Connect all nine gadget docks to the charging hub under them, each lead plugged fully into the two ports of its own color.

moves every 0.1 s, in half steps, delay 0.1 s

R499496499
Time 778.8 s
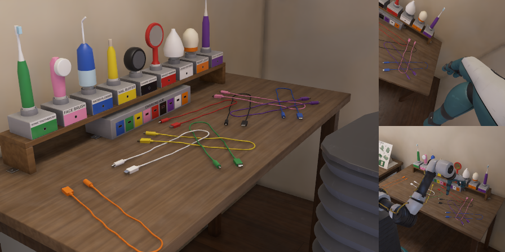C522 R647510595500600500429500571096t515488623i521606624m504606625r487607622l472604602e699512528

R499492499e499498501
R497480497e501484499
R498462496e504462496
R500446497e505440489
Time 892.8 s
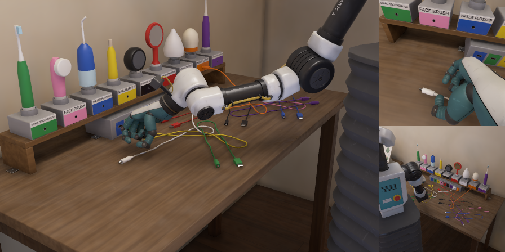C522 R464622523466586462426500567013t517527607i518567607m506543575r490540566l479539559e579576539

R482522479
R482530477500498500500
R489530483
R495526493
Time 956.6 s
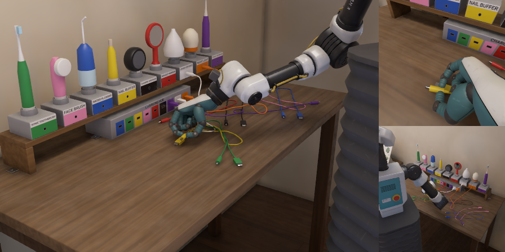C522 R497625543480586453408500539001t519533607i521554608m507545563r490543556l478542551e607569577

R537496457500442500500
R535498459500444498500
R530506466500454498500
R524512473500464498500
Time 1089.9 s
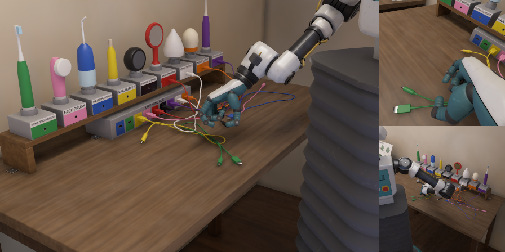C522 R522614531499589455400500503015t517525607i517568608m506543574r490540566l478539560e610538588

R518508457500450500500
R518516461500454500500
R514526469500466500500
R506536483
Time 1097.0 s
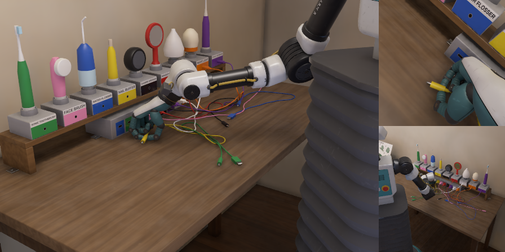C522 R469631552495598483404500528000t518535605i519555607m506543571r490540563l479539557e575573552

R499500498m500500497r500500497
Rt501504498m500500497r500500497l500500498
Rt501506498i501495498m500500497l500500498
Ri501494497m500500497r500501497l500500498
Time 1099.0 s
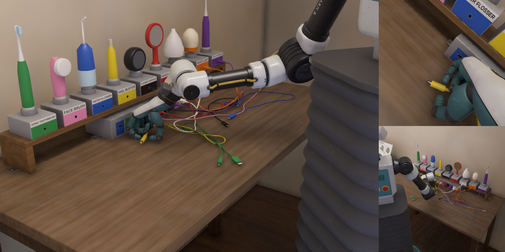C522 R469631552495598483404500529013t518526606i518566607m507543573r490540565l478539557e575573552

R502490499t501510497i502491496r500500497
R501490497t501508497i501493497m500500497r500500497l501501497
Rt500497502i499505503m500500502r500500502l500500502
R499496498t499494503i498507504m500499503r500500502
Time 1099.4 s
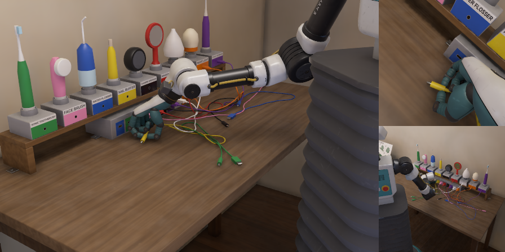C522 R469630552495598483404500529001t518535604i519558604m507543570r490540563l479540556e575573553

Rt499494503i499505504m500500504r500500504l500499504
Rt500501500i500497500m500500502r500500501l500500501
Rt501507497i502492496m500501498r500500498l500500498
Rt500505499i501494499m500500501r500500501l500500501
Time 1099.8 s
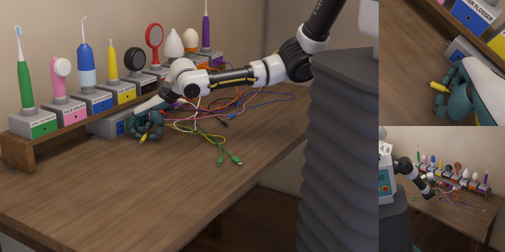C522 R469630552495598483404500529008t517530607i518563609m507543574r490540566l479539559e575573552

Rt500504501i501496501r500500501l500500501
Rt500499501i500500501
Rt500503498i500496498m500500498r500500498l501500498
Rt501507495i501493495m500500497r500500497
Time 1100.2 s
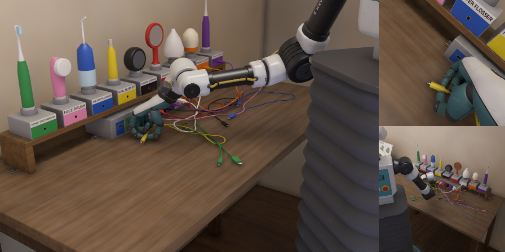C522 R469630552495598483404500529001t518534607i519558608m507543574r490540566l478539559e575573552

Rt501508496m500500497
Rt501508497i502492496m500500497r500500497l501500497
Rt501508497m500500497r500500497
Rm500500497
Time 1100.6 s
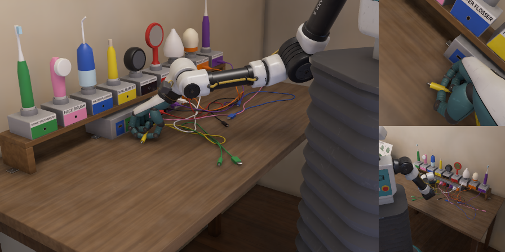C522 R469630552495598483404500529000t518536605i519557607m507543570r490540562l479539556e575573552

Rm500500497r500500497l500500498
Rm500500497l500500498
R501492497
R499476492i500492496m500500497r500501497l500501498
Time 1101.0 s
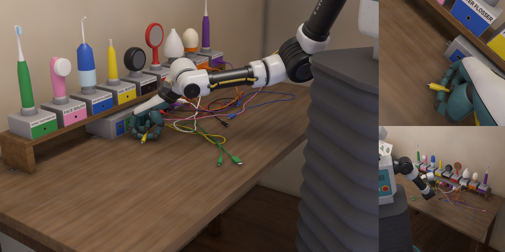C522 R469630552495598483404500529000t518536605i520557607m507543567r491540560l479539554e575573552

R497464480
R489470447500504500500
R481484413500506500500m500501498r499501499l500501499
R475492392500508500500
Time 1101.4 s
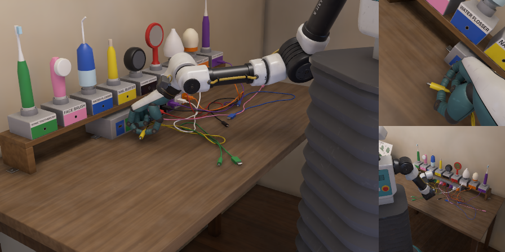C522 R467625546495598483405500530000t518536605i519557607m507543564r491541557l479540552e574575546

R477496391500508500500
R480504405500508500500m500501500r500502499l500501499
R485512431
R492520462
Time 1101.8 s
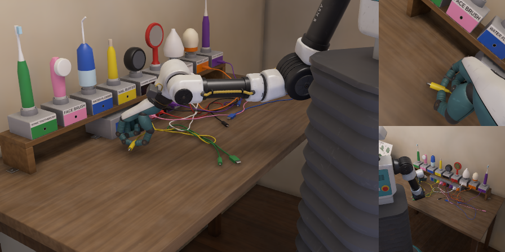C522 R463625526494598483407500536000t518536605i519557607m507545563r490542556l478542551e569579527

R499522485t500506497i501494497
R501514497t500502499i500498499r500499500
Rt500499500i500501500
R502492499t501496501i500503500
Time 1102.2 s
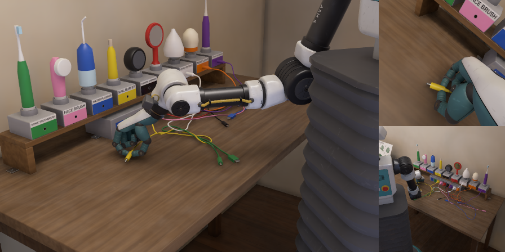C522 R462629523494598483407500536001t517535605i518557607m507545563r490543556l478542550e569579525

R502484499t500494501i499506499m500499500r500500501l500499501
R503468503t500491501i499509499m500499505r500499504l500498503
R505454507t500495500i499507500m500498507l501497504
R507452514t500498500m500498507r500498507l501499505
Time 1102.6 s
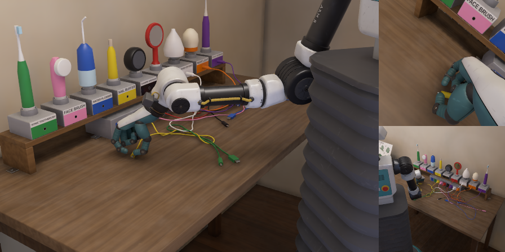C522 R462625523494598483407500536012t517528607i518565607m507544565r490542558l478540552e569579527

R510462520m499500506
R507478514m499501504r500500504l500500502
Rm500501503r500500502l500500502
Rr500500502
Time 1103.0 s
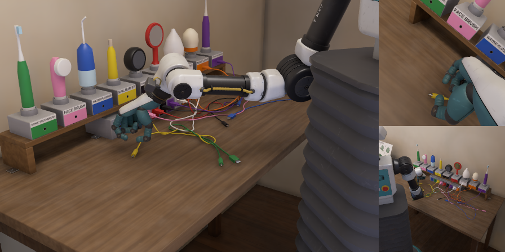C522 R463619526494598483407500536013t518527606i517567607m506543573r490540564l479539556e570579530

Rm500500501l500500502
Rt500499500i500501500l500500502
R516496498498496501500t500498500
R542494499496486501500
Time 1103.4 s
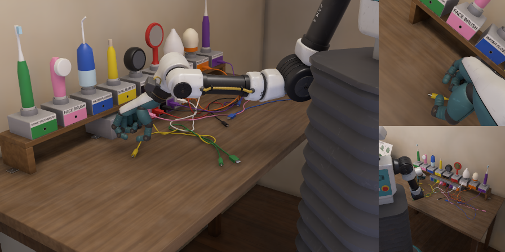C522 R463619526494598483407500536013t518527606i517567607m506543574r490540566l478539559e570579530

R573492501493474503500
R594490501486464503500
R609488500484460504500
R615488500484458502500
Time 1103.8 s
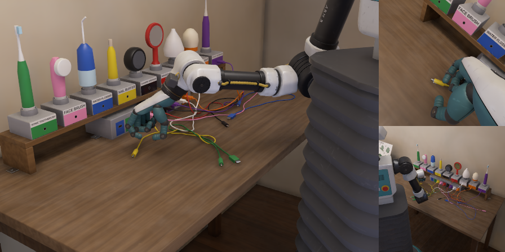C522 R478618526496597476401500517015t518525606i517568607m506543574r490540566l478539559e587577547

R614488498483456500500
R612488497482456498500
R609488496484456497500
R609488496483458496500
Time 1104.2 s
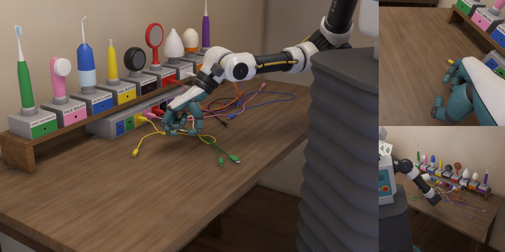C522 R499617526503594467400500491015t518525606i517568607m506543574r490540566l478539559e599565567

R605494495485458495500
R597506496485462495500
R570522498490472495500
R536534499
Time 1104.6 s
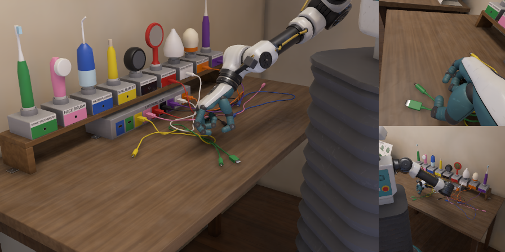C522 R521616525516591461407500463015t518525606i517568607m506543574r490540566l478539559e601541588

R509530497497496499500
R499516496
hold
hold
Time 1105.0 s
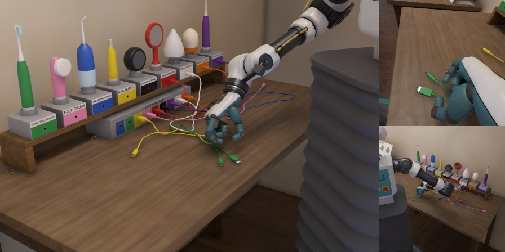C522 R526622525519589459409500458015t518525606i517568607m506543574r490540566l478539559e603543586

hold
R499498498
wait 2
R499498496
hold
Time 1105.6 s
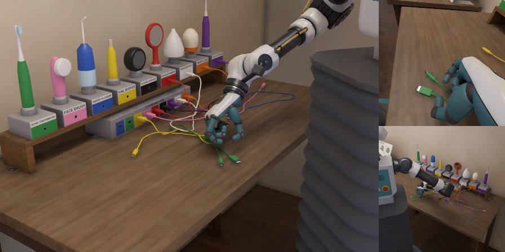C522 R525622525519589459409500458015t518525606i517568607m506543574r490540566l478539559e603543586

hold
R500500496
R505504490500510500500
R511510483500520500500
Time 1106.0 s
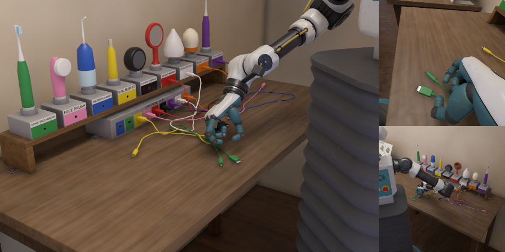C522 R526622524518589459409500460015t518525606i517568607m506543574r490540566l478539559e604545585

R519516476500528500500
R520518473500530500500
R515522477500524500500
R509526484500514500500
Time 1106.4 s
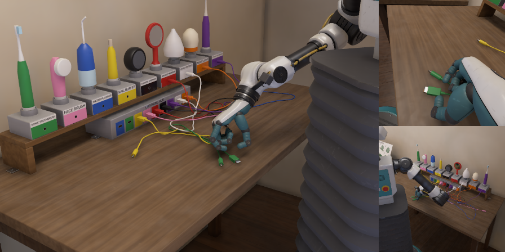C522 R529626520510589456403500477015t518525606i517568607m506543574r490540566l478539559e618555573

R502526493502508499500
R499522496
R497512499500500500500
hold
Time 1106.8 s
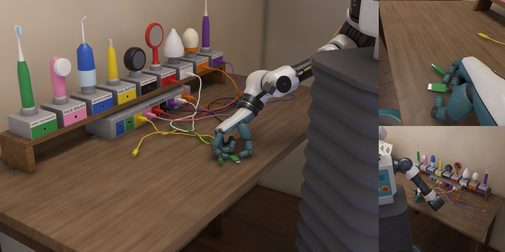C522 R529631519508589456402500481015t518525606i517568607m506543574r490540566l478539559e620559568

Ri500501501
hold
Rt499500500
Rt499501500i499499500
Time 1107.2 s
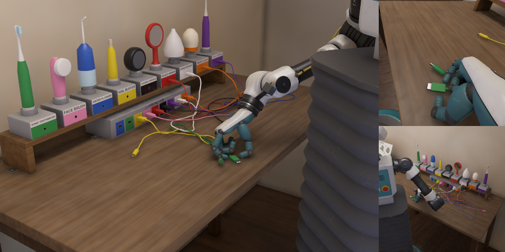C522 R529631519508589455402499481016t518525606i517569608m506543574r490540566l478539559e620559568

Rt500505500i500495500
hold
Ri500495500
Rt500502500i501495500
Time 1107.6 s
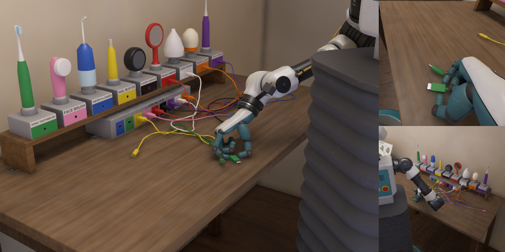C522 R529631519508589455402499481010t518529606i517565608m506543574r490540566l478539559e620559568

Ri501495500
Rt500496500i501495500
Ri500495500
Rt500502499i500498499
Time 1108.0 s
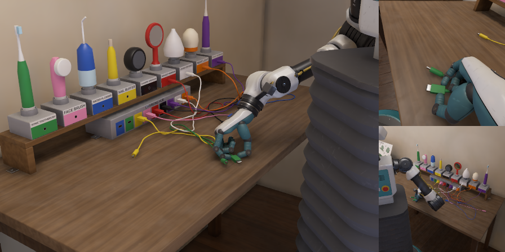C522 R529631519508589455402500481009t518528606i518560608m506543574r490540566l478539559e620559568

R501500497t501509498i501495497m500500498r500500498l501500498
Rt501514495i502491494m500500497r500500497
Ri502491495m500500497l501500497
Rt501512495i502489495m500500497r500500497
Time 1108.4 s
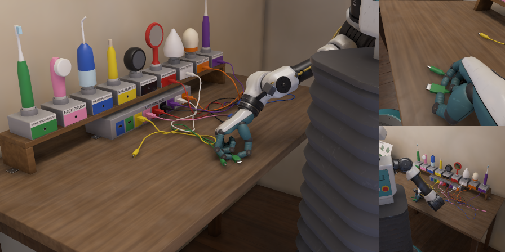C522 R529631519509589455402500480005t518531606i519559607m506543572r490540564l479539558e620559568

Ri502488494m500500497r500500497l501500498
Rt500513494m500500497l500500498
Ri502487493m500500497r500500497l500500498
Rm500500497l500500498
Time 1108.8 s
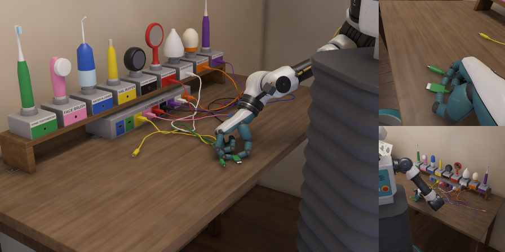C522 R529631519509589455402500480004t519532607i519560608m506543568r491540561l479539555e620559568

hold
Rm500500497r499501498l500501498
hold
R499496496t501515492i499485491m500501498
